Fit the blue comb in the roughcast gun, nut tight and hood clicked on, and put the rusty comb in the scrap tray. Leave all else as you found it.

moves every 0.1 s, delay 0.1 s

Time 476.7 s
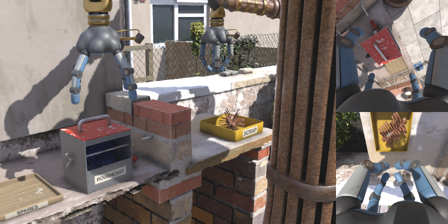C515 R548555639500600500400500505028t500476679i524500679m500524679r476500679e649494663 L451551496501600500585500447190t500605678i605500679m500395679r395500679e485470592

done
